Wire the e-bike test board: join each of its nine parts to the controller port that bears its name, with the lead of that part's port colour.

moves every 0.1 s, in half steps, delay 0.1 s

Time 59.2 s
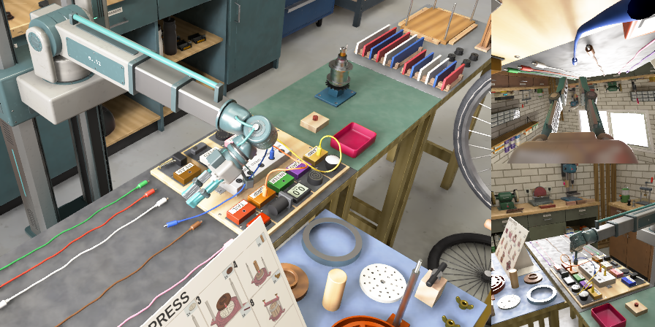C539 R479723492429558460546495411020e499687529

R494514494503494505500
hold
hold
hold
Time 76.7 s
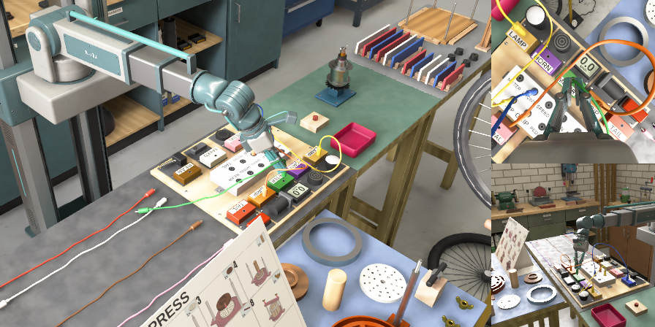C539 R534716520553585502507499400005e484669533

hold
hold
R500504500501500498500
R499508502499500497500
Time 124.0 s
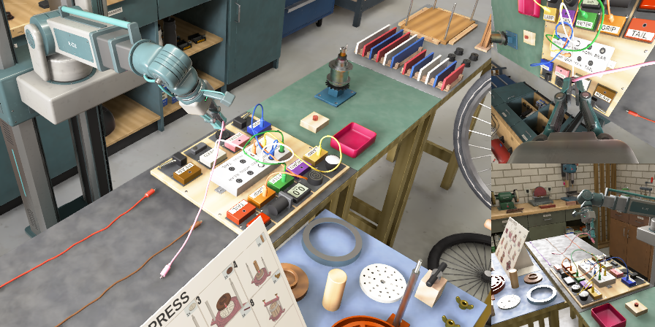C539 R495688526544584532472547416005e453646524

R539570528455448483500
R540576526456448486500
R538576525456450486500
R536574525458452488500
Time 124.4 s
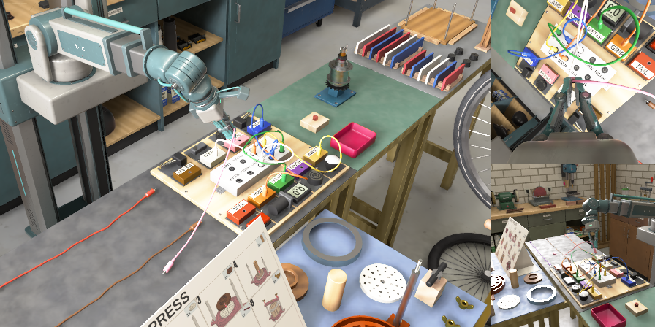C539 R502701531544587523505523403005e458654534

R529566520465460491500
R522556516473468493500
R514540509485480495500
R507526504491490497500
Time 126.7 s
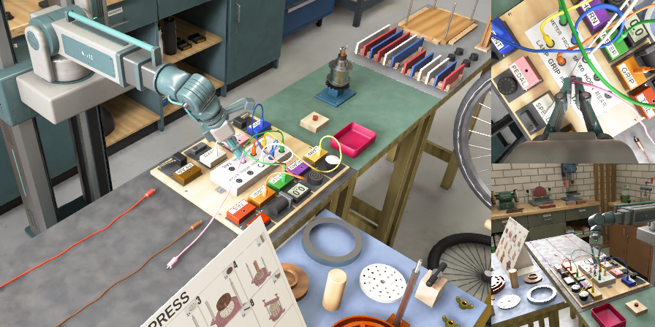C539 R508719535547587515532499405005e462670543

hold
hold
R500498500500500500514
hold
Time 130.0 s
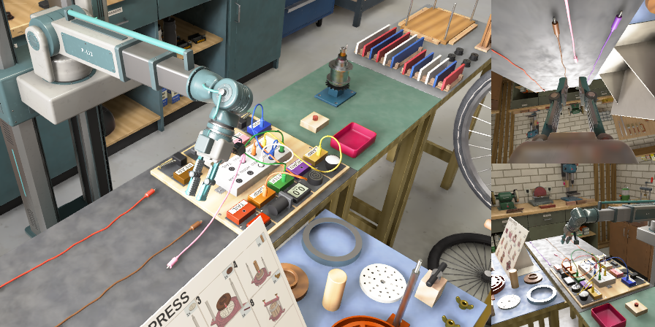C539 R484707477467576444579490439020e483662525

R469600433466480539500
R476584446472482533500
R483560463480488521500
R489540477489492513500
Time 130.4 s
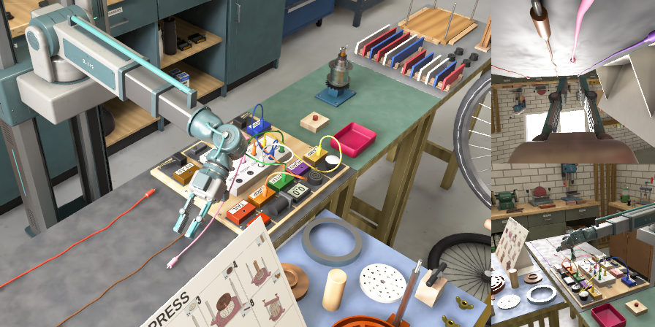C539 R478723465458554427586498450020e483687523

R495520490
hold
hold
hold
R497506495497502501500
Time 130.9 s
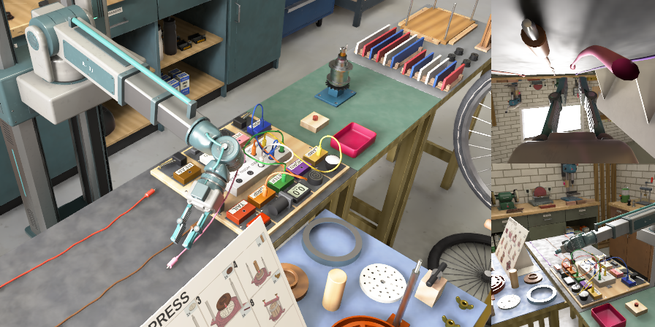C539 R477727463458550424588500452020e482695523

R495512490495502503500
R489522482495504503500
R489526477494504504500
R490526480495504503500
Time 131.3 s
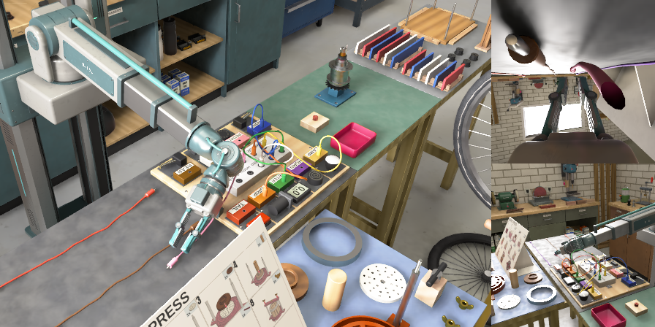C539 R476729461456548424587500450020e482697522

R494522487
R496518494
R499514497
hold
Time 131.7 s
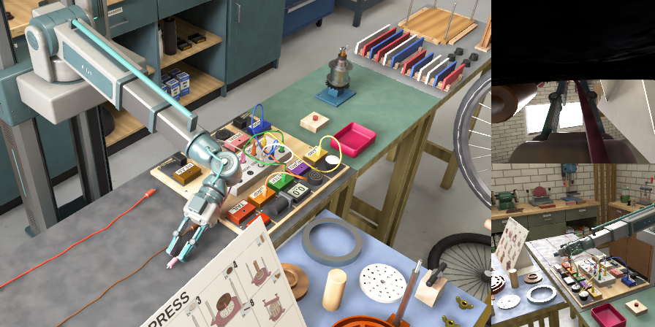C539 R475733459455546423586500449020e482702519

hold
R500502500500500500500
R500502500500500500480
hold
hold
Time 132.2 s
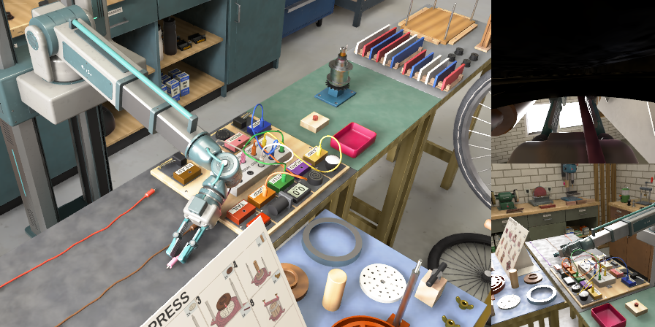C539 R475734459455545423586500449019e482703519

hold
hold
hold
hold
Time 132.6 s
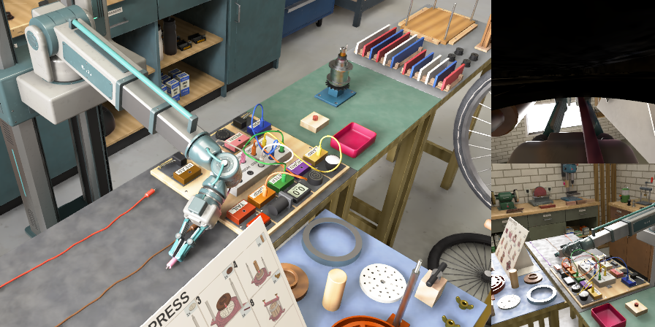C539 R475734459455545423586500449005e482703519

hold
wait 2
R502492501501502498500
R504480506499504496500
R510458516499510489500
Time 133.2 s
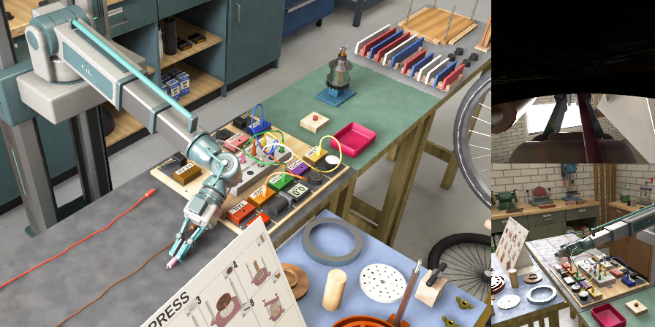C539 R475733459455546424586500449005e482703519

R513436530498518480500
R521412545495528469500
R527396557494536460500
R531386565494542454500
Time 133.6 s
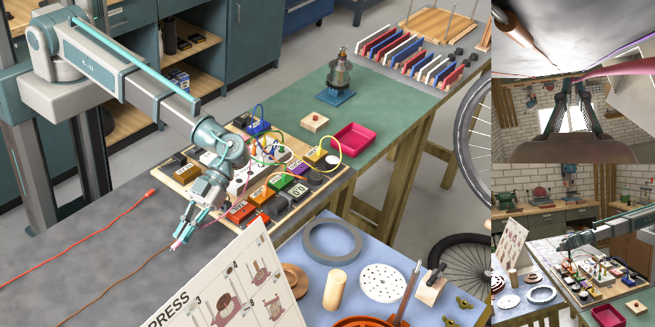C539 R478721465452551428578487439005e485692521

R534382570495546452500
R531380571495546450500
R531380571495546450500
R527380572495546450500
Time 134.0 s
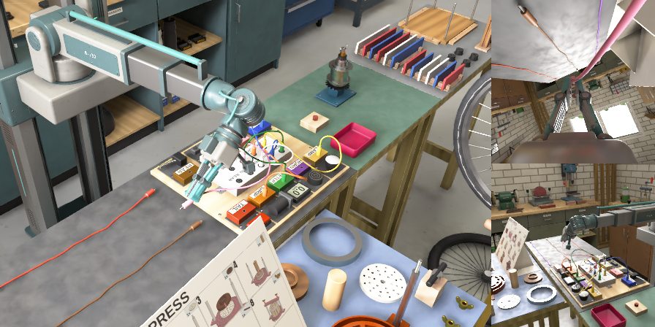C539 R484700477452564440552465422005e491668526

R525380571495548450500
R525382571495548450500
R524388575495548450500
R526404582495546450500
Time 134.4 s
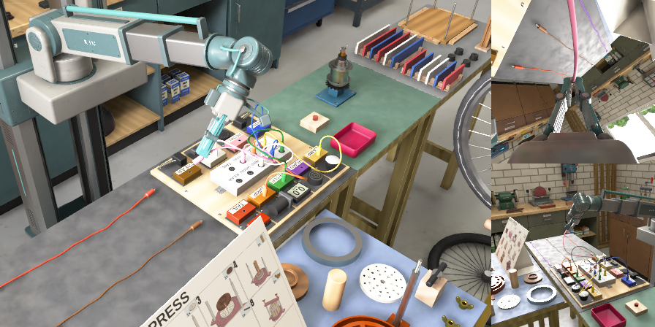C539 R488679490458576451514452413005e492644531

R527424591493546449500
R529450604493546449500
R530470613496548448500
R532484620496546448500
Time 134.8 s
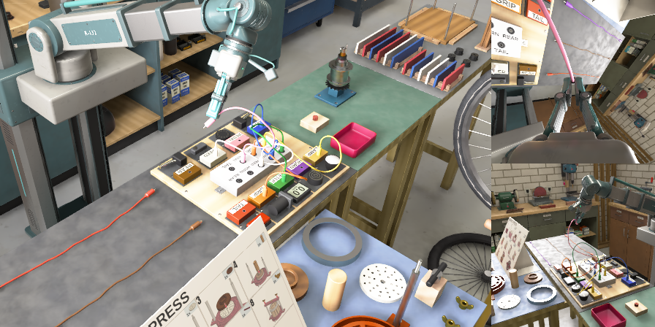C539 R493666507471586458474451417005e490627541

R531490624496546448500
R530496626495546450500
R530496628495546450500
R531498628496546448500
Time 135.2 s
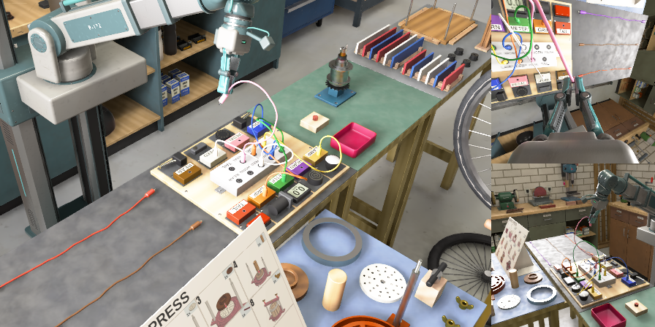C539 R499664529487591461438462431005e486622559

R531500630496546448500
R528504627495546450500
R526514620497542453500
R522534600499536460500
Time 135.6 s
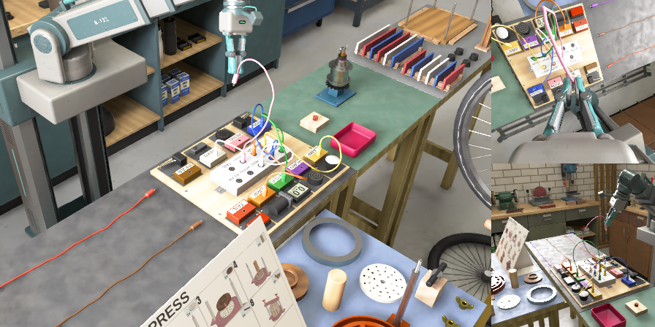C539 R504664552504591459413483453005e481623579

R519560578498526468500
R512592546500516481500
R507616523499508489500
R501630509
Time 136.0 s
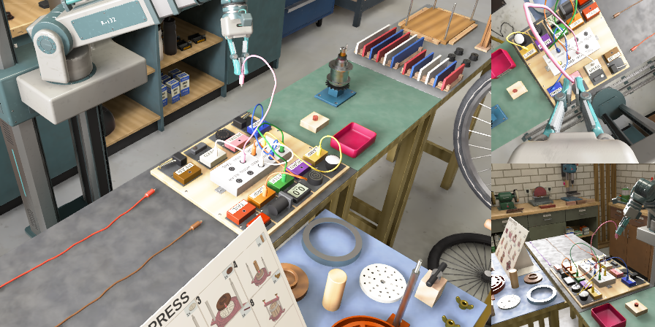C539 R507676565514589456406499467005e476632593

R501636503
R499636502
R500632500
R498614499
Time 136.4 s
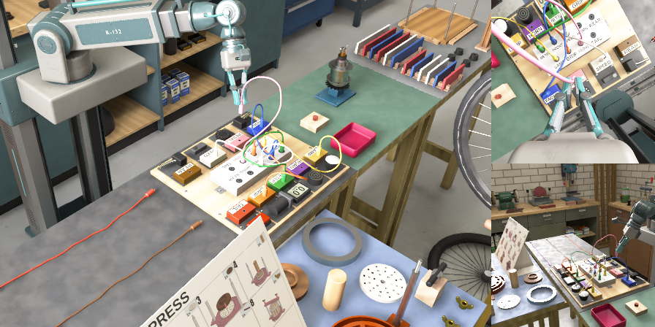C539 R507700566515589456405500468005e475652595

R500590500
R500560500
R500534500
R499516502
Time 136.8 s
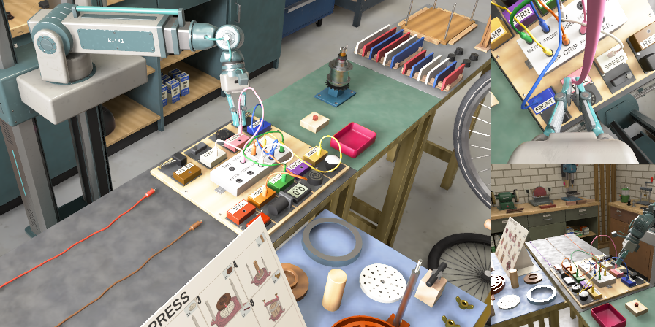C539 R507715565515589456405500468005e474666595

hold
hold
hold
hold
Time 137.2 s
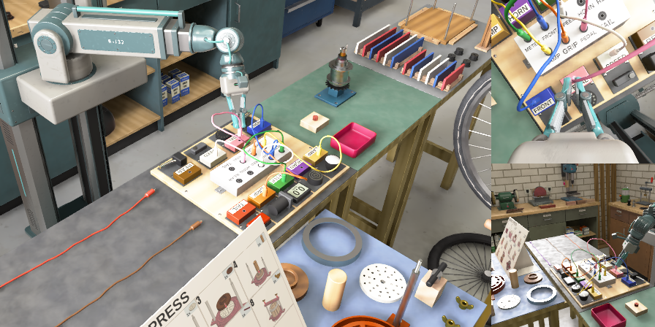C539 R507717566515589456405500468005e474668595

hold
hold
R499502496
R497506495499500497500
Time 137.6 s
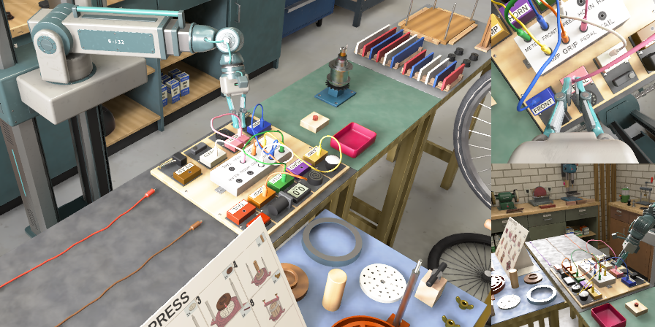C539 R507717566515589456405500468005e474668595

R499512496
R499516497
R500518500
R500520500
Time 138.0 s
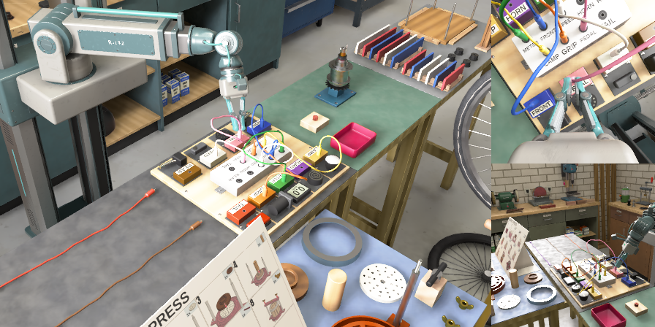C539 R507719565516588456405501468005e473669595

R500522500
R500522500
R500518500
hold
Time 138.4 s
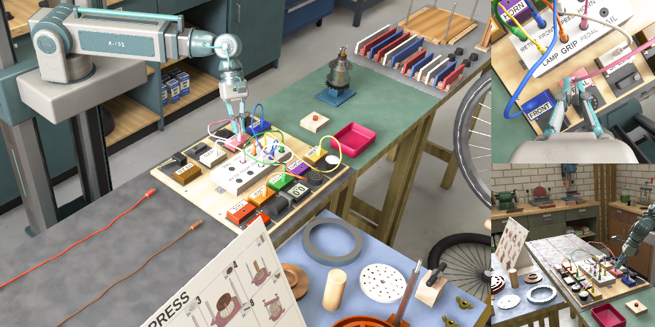C539 R507721565516588455405501468005e473671595

hold
R500508500
R500502500
R500498500
hold
